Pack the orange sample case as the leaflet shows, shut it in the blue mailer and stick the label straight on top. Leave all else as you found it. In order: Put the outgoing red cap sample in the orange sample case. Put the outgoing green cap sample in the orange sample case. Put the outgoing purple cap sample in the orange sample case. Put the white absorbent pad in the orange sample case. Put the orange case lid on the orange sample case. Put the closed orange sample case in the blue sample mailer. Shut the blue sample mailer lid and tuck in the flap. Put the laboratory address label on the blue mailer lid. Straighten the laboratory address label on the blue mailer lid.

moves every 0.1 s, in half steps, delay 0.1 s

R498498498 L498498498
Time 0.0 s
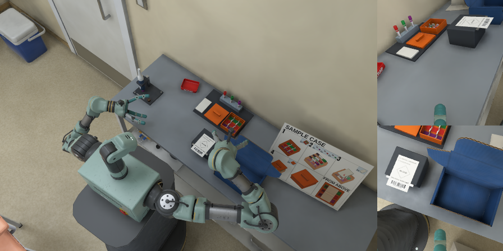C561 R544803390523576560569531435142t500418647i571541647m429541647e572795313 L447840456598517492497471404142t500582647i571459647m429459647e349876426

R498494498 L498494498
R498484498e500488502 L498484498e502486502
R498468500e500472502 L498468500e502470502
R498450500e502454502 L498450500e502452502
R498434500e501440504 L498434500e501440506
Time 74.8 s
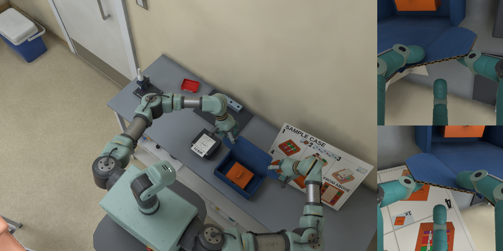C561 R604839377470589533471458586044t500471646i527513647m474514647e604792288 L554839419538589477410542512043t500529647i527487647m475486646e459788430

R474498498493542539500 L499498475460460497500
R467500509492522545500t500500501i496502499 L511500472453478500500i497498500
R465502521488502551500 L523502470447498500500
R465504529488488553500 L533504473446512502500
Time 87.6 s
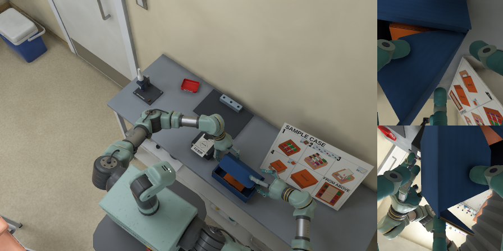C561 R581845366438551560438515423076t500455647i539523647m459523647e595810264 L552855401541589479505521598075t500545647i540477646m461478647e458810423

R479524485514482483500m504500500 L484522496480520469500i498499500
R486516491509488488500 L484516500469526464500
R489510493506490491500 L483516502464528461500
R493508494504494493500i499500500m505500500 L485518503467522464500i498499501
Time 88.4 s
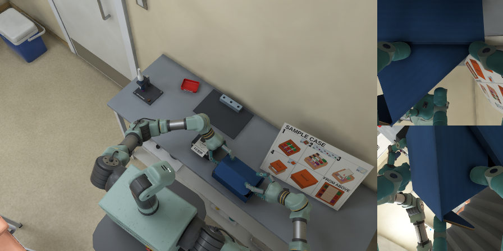C561 R578849364437553557449527419076t500455647i539523647m459523647e594811263 L549859401558566453529537588074t500544647i538475647m461478647e445824418

Li501501500
L499506496i501502500
Rm506500499 Lt500502500i501503500
R498498500498498500500 Li502503500
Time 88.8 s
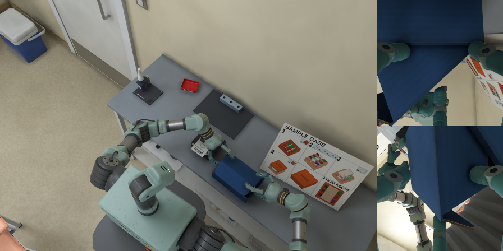C561 R578849363437553557449527419075t500455647i539523647m460522647e594811263 L549859401559565453529537588074t500544646i538475646m461478647e445825418

R495494497489486495500 Li502504500
R494490490478474489500m506500499 Li502504501
R489484485480470479500 Lt500502501
R486480480489474469500 Lt500502501i503504501
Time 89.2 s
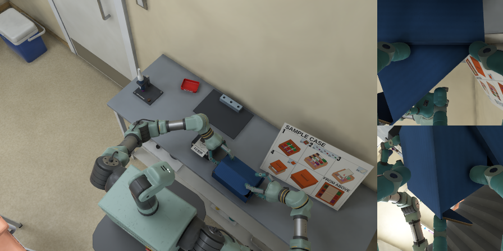C561 R577849362435559547457523412073t500455647i539523647m464522646e596809267 L549859401559565453529538588074t500545646i538476646m461478647e445825418

R483478476507482459500 Li503505501
R482478471521490452500i501500500m501501500 Lt500503501
R483486474528496447500m499501500
R488496479527498445500 Li504506500
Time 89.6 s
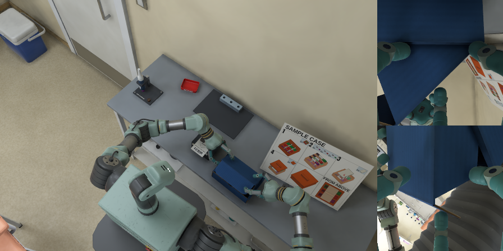C561 R575847359446570546470536411072t500455647i539523647m465522646e598803261 L549859401559565452529538588074t500545647i538476647m461478647e445824418

R496512491512500456500m498501501 Lt500503500
R505526503495502468500m498501501
R511536513482502488500m498501501
R516540520477502501500 Li505505500
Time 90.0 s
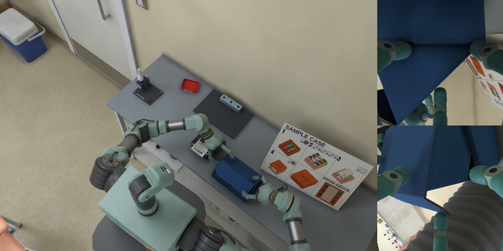C561 R576849358461578548478543412074t500455647i539523647m462523647e598801259 L549859401559565452529538588074t500546646i538477647m461478647e445825418

R517540522475500511500m499500500
R519538523476500517500
R517536524478500517500 Lt500502501i505506500
R516536522480500518500m502498500
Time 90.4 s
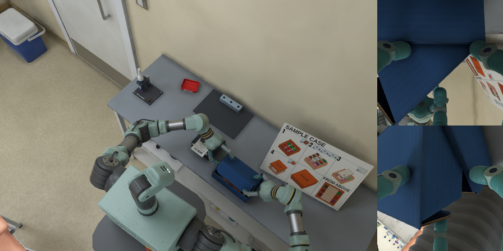C561 R579855361455581539476531408078t500453647i539523647m458525647e598805268 L549859401559565452529538588074t500546646i538477646m461478647e445825418

R511528517485500513500t500504499i496498499m504496499 Li506506500
Rt500507499i492495499m508492499
Rt500508499
R500508500
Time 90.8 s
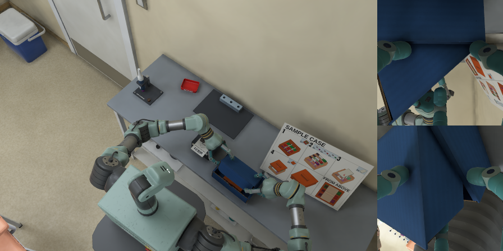C561 R580858363451580535474525407073t500454646i534519646m460526647e598807273 L549859401559565453529538588074t500546647i538477646m461478647e445825418

Rm506492499
hold
Lt500501500i507505501
Rt500505500i501501500m503493499
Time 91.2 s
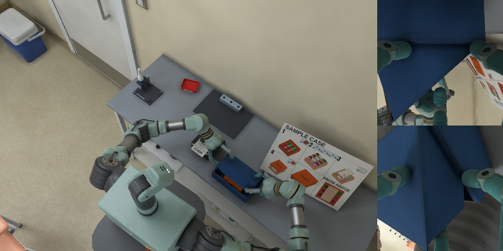C561 R580858363451580535475525407070t500455646i532518646m461525647e598807273 L549859401559565453529538588074t500546647i538478646m461478647e445825418

Rt500503500i502502500m501494499
R498512498498502498500t500502500i501501500m501497500
R498520498504502493500t500501500i500499500m501500500 L500508498502500500500
R495528493511502486500t500499500i500499500m500501500
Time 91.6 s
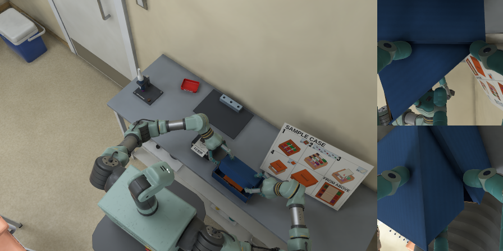C561 R580858363452580536474526407072t500454646i533519646m460526647e598807273 L549859401559565452529538588074t500545647i538477647m461478647e445824418

R492532490523500479500t500498500i501500500m499501500 Li508505500
R488530483530500474500
R481524477533500473500m501498500e476514427 L498506498
R477516474m502497500e481508440 L496500499i508505501
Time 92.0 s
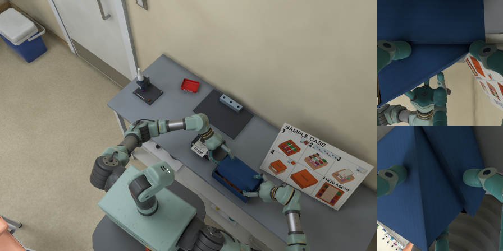C561 R580863362461580546478540411079t500449646i533519646m456529647e596808265 L549859401559565452528538588074t500545647i539477646m461478647e445824418

R477506476501500496500t500502501i500501501m500496500 L491486504
R480500481479500512500t500507501i495498500m505494500 L481470510
R481500483462500524500t500510500i493496499m506495500 L471456520t500499500
R483508486458500531500m506497500 L463446528t500499500i502501500
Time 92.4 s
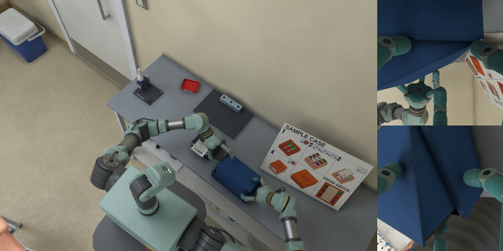C561 R578863359461581544478538410075t500447646i530518646m458525647e595809263 L548857402559566453528538588078t500546647i545482647m461478647e443823419

R483518486460500530500i496498499 L458440531i495496500
R485522486470500526500t500508500 L461446528i494495499
Rt500510499i497499499m505494499 L471460518
hold
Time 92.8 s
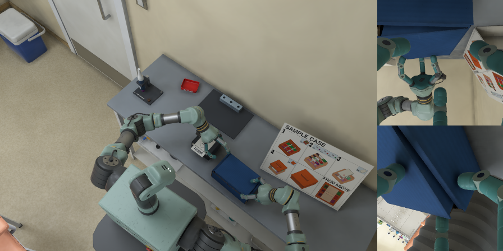C561 R576866357450581531473520406067t500452646i527515645m461524647e596810269 L542849406559566453529538588075t500546647i540478647m461478647e438819423

Rt500502500i514508501m498499500
Ri515508502
Rt500501501
hold
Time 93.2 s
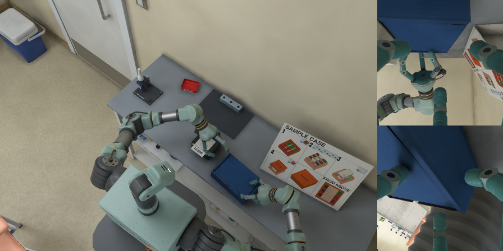C561 R575866357449580530473519405076t500452646i538522646m460523647e596810269 L542848407559566453529538588075t500546647i540477646m461478647e438818424

R497500495m499501500 L495498503492494500500t500492500i493504500m507504500
R499488496494500501500t500502501i501501500 L488500508473480502500t500488500i490506500m510506500
R500476492 L479500512454462504500t500488500i490506500m511506500
R502462492496500499500 L472500516438448504500t500487500i490506500m511506500
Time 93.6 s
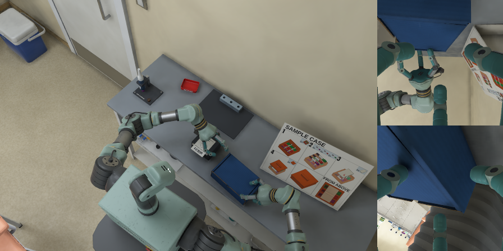C561 R576865357448581529473517405077t500453647i540523646m460523646e597809270 L541848408562562451522546586056t500535647i532482647m469482647e435819423

R506452493500496498500t500501500 L467500517427440504500t500494500i490506500m510505500
R508446494505492495500t500500499 L465498519423436503500t500494500i496502500m505503500
R513444497510484492500t500499499 L465500519421436505500t500496500i496502500m504502500
R518444500515478487500 L465500519421436505500t500496499i497501499m503502499
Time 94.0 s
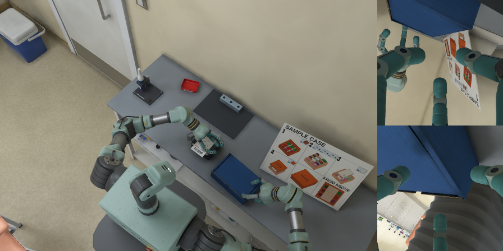C561 R577858356449581529476519405077t500454647i540523646m460523646e598805269 L537848410576545453496575566039t500527647i525486647m477487647e424825419

R521446505518470484500 L463502516421436505500t500491497i489506496m511506496
R521452507521466480500 L462502514421434505500t500498499i498501499m502501499
R515458507523464479500 L459504509421434505500t500501501i500500501m498499501
R510466509525464479500 L456504504421434505500
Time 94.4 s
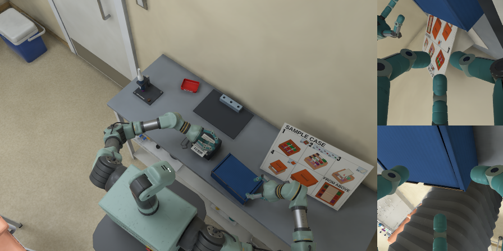C561 R580851357452583529494530405078t500453646i540523646m460523646e600801269 L532848413588531465478594527029t500523646i520489645m481489645e412830414

R504474509525464479500 L453506498423436503500
R500482510523466481500 L451510489427440504500t500501500
R498486510521466480500 L449512482432444503500e430514455
R495490511520468482500 L447512473432446503500e437546418
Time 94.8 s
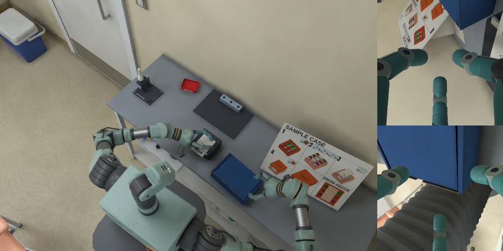C561 R581848358455584531514540410078t500453646i540523646m460523646e601800270 L526850414596524484473595483034t500525647i521488647m478487647e400831409

R493492511520468482500 L442514466432446501500e445578373
R491492510523468481500 L435516463430442502500e454598332
R491494510523466479500 L429522461427438504500e467600302
R491494510523464479500 L423524460423434505500e482590283
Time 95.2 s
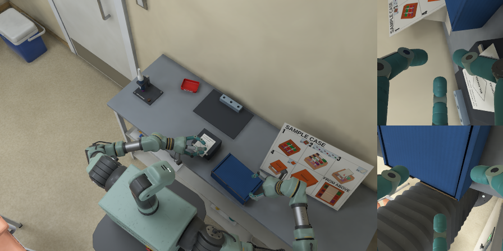C561 R581847360458585533533548418078t500453646i540523646m460523646e601799270 L517852408597523502482582445034t500525647i521488647m478487647e392843388

R491496510523466481500 L421528461421432507500e498576274
R491496510520468482500 L424534466421432507500e519560281
R492496508520472484500 L434544473423434507500
R494496509518474486500 L454554485429440504500
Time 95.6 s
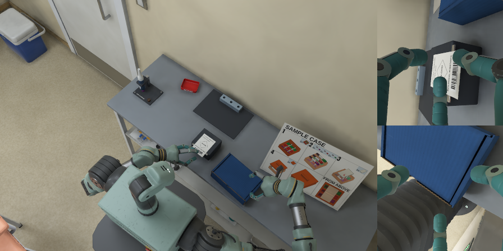C561 R580847362461585535550552431078t500453646i540523646m460523646e601799270 L507857404592532523503553415034t500525647i521488647m478487647e393854356

R494496507515478487500 L478564497439448505500
R495496505510484490500 L493556505456462502500
L501540506
hold
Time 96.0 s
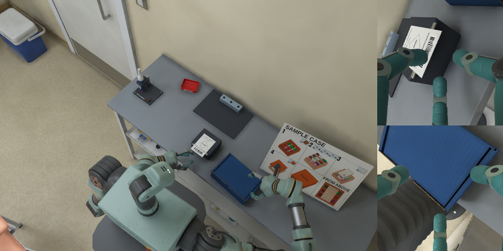C561 R580847362462585537560553440078t500453646i540523646m460523646e601799270 L504866404585541534523529407034t500525647i521488647m478487647e401857340

L498506502496496501500
hold
hold
hold
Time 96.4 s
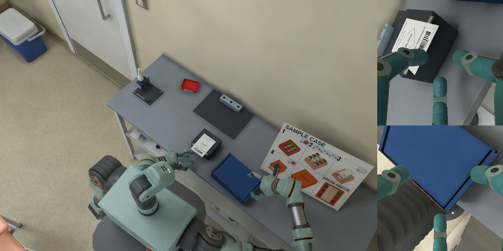C561 R579847363462585537560553441078t500453646i540523646m460523646e601799270 L504867404584542535525527407034t500525647i521488647m478487647e403857339

R498498500
hold
hold
L498498500
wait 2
L514498509
L530498521
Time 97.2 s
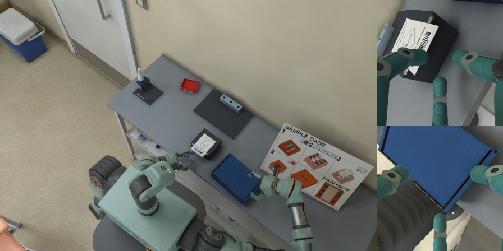C561 R579847363462585537560553440078t500453646i540523646m460523646e601799270 L504867404584542534524527407034t500525647i521488647m478487647e403857339

L538498529
L538498531
L531498527
L525496524
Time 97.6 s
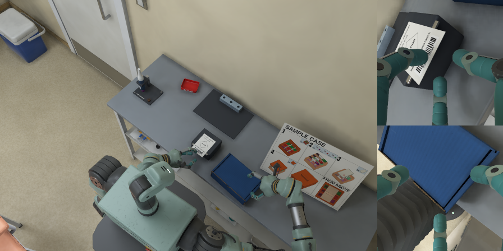C561 R580847363462585537560553440078t500453646i540523646m460523646e601799270 L510867408584542535525527407034t500525647i521488647m478487647e409859343

L517496516
hold
L503498505
hold
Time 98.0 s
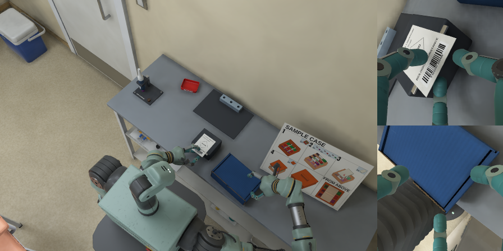C561 R579847363462585537560553440078t500453646i540523646m460523646e601799270 L513867410584542534524527407034t500525647i521488647m478487647e412860346

hold
hold
Lt500496500i496502500m504502500
Lt500495500m505503500
Lt500495500i496503500
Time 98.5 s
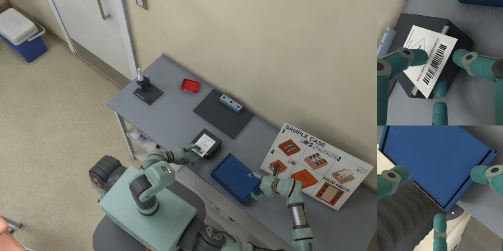C561 R579847363462585537560553440078t500453646i540523646m460523646e601799270 L513867411584542534524527407031t500523647i520488647m479488647e412860346

Lt500495500i496503500m505503500
Lt500495500i496503500m505503500
Lt500495500i495502500m505503500
Lt500495500i495502500m505503500
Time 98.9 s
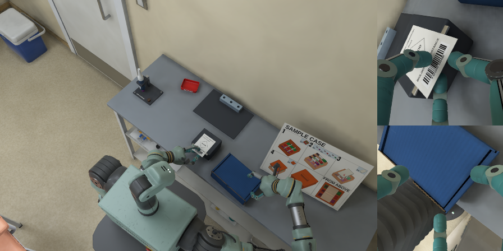C561 R579847363462585537560553440078t500453646i540523646m460523646e601799270 L513867411584542534524527407019t500517647i516491647m485491647e412860346

Lt500495500i495502500m505503500
Lt500495500i495503500m505503500
Lt500495500i495503500m505503500
Lt500495500i499501500m505503500
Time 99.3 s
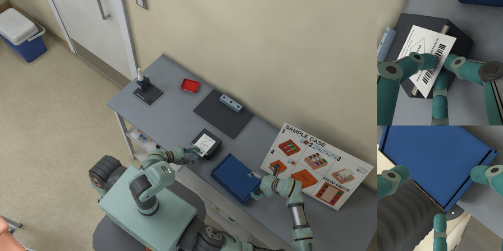C561 R579847363462585537560553440078t500453646i540523646m460523646e601799270 L513867411584542534524527407008t500512647i511493647m491494647e412860346

Lt500494499m505503499
Lt500494499
Lt500496498i493504497m504503497
Lt500494496i488507494m508505494
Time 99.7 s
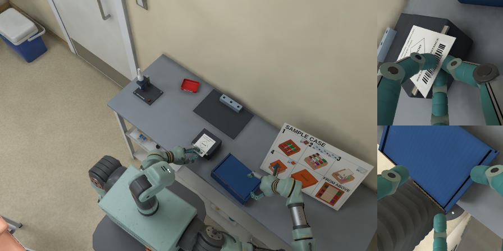C561 R579847363462585537560553440078t500453646i540523646m460523646e601799270 L513867411584542534524527407003t500508647i511493648m494496647e412860346

Lt500491494i485509491m512508492
Lt500494496i489506494m507505495
Lt500493496i489506494m508505495
Li488507493m509506494
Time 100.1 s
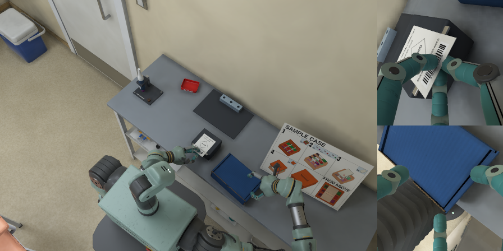C561 R579847363462585537560553440078t500453646i540523646m460523646e601799270 L513867411584542535525527407001t500508646i510494647m496497646e412860346

Lt500492496i487508493m510506494
Lt500491495i486508492m510507493
hold
hold
R496498501t500508500i493496500m507496500 L498484500
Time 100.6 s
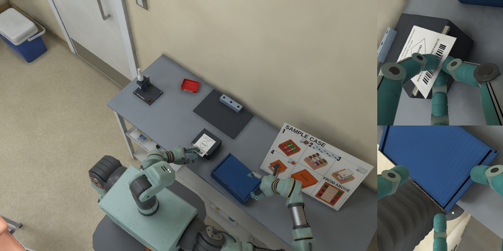C561 R579847363462585537560553440078t500453646i540523646m460523646e601799270 L513867411584542535525527407000t500508646i510495647m496497646e412860346

R493500503t500512500i490494500m510494500 L500470502
R491504504t500512500i490494500m510494500 L501452506
R488504506t500512500i490494500m510494500 L504442509
R488506506t500512500i490494500m510494500 L507432514m511506493
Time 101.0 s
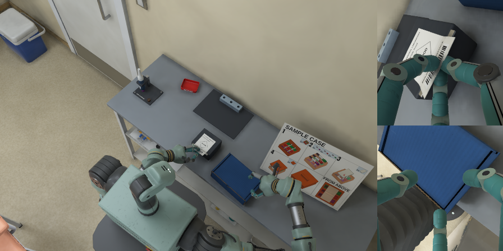C561 R579848363462585537560553440054t500466646i530517647m470517647e601800271 L513862411584542534524527407000t500508646i508495646m495497646e413860348

R488506508t500512500i490494500m510494500 L510428519t500494497i492505495m507504495
R488508508t500502499i496498499m504498499 L514422522
R488508509t500507497i490494496m510494496 L520416521500504498500m507504496
R488508509t500501500i499499500m501499500 L533422509500522498500
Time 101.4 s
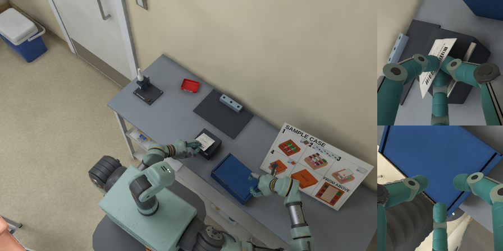C561 R577849364462585537560553440034t500475646i521512646m478512646e601801272 L516851414584542534524527407000t500508646i508495646m495497646e419860354

R486508509t500507499i492496498m508496498 L545436494500542500500e516480627
R486508509t500510497i489494495m511494495 L554458477500562500500e500468644
R486508509t500499501i500500501m500500501 L557476466500574500500e500458646
R486508509t500503499i496497499m504497499 L558488460500580500500i491505495m508505495e507452641
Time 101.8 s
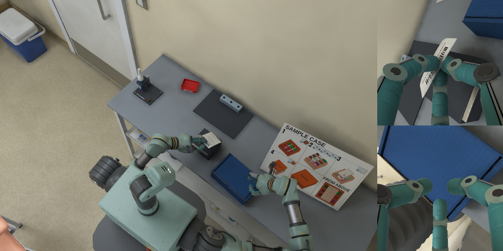C561 R576851366462585537560553440014t500484644i512507642m488507642e600802274 L524844412590542513501527404000t500508646i508495646m495497646e421857373

R488508509t500494503i507504504m493504504 L561494456498582500500t500493496i490506494m509505494e523448632
R488508508 L564498455498584500500t500492496i489507493m510506494e544446621
R488506508 L566502453498584500500i488507493e567444610
R488506506 L568504452500584500500e589442596
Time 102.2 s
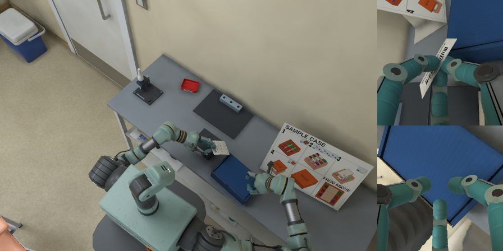C561 R574852367462585537560553440027t500479646i518510646m482510646e600804275 L533844404587542475461527412000t500508646i508495646m495497646e425850391

R488506506 L571506450500582500500m511506493e609440582
R490506506 L573508449500582500500t500494497i492505495m507504496e628436570
R490504506 L576510445500582500500i491505495m508505495e645428556
R490504506 L578512444500584500500t500493497i490506494m509505495e662418543
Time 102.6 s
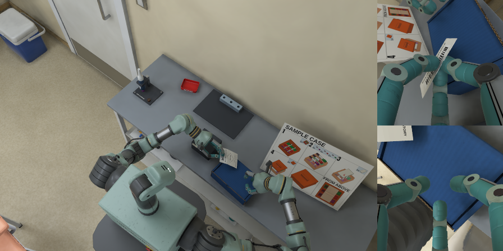C561 R573854368462585537560553440028t500478647i519511646m481511646e600805276 L544846396569543441429527435000t500508646i508495647m495497646e442841402

R490504506 L578516444500582500500t500492496i489507493m510506494e677408526
R490504506 L571520448500576500500m511506493
R491504504 L562526455502566500500
R491502504 L542534469503550503500
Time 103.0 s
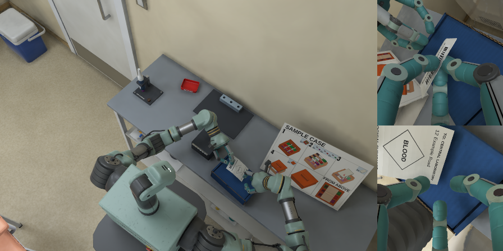C561 R572855369462585537560553440028t500478647i519511646m481511646e599806277 L555849388541542419409527469000t500508646i508495647m495497646e467828405

R491502504 L520544484505534503500
R491502504 L498552498507518506500
R491502504 L486556507507508506500
L483546511
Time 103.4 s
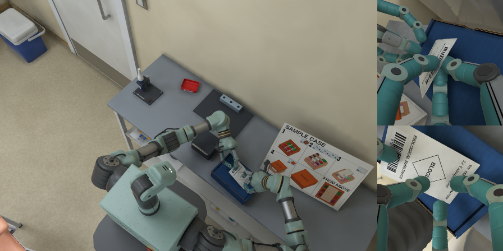C561 R572855370462585537560553440028t500478647i519511646m481511646e599806278 L557856386527545415405526483000t500508646i508495647m495497646e478820402

L486530507503500503500
hold
hold
hold
